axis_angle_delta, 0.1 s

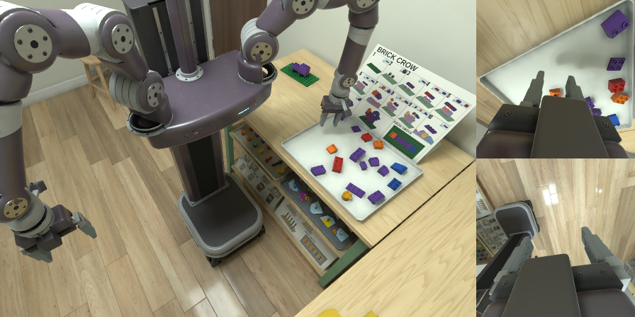R 239 -499 236, 0 0 -100, 0 -100 0, 94. L 211 451 79, 0 0 -100, 59 81 0, 43. Base. Camera 654 -273 866, -51 32 -80, 55 83 -2

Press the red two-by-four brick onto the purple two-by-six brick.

right position: 0.0 0.0 0.0; rotation: 0.83 -0.55 -0.07 0.1
left position: 5.2 -2.6 -0.7; rotation: 0.00 0.01 -1.00 6.0
base: 0.0 0.0 0.0
